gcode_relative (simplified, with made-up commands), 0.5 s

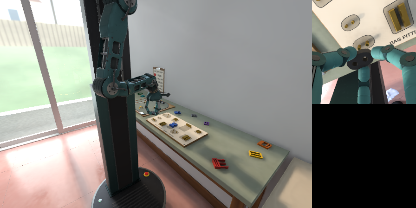R 0 216 72, -2 1 -100, 50 -86 -2, 27, tips 0 -21 152, 18 11 152, -19 11 152. Base. Camera 700 -274 463, -76 55 -36, 58 81 0

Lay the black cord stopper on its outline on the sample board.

G91 G1 X4.1 Y-0.4 Z-16.4 A0.3 B-0.7 C0.7 S11.5
M100 (middle) -0.9 0.0 0.6
